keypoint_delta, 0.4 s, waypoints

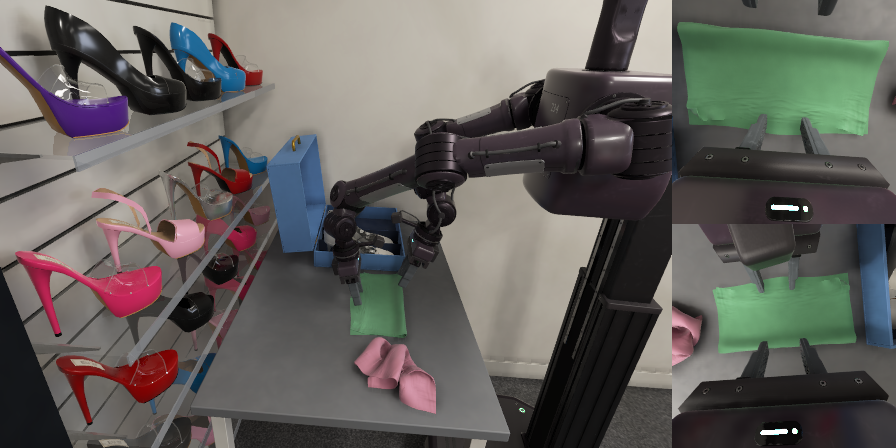R 188 542 856, -34 94 4, 12 0 99, 44. L 73 604 862, 26 97 -3, -11 0 -99, 48. Base. Camera 629, 1 42 91, 100 -2 0

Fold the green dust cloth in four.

R500500501 L501510500499501501499501501 B500500500
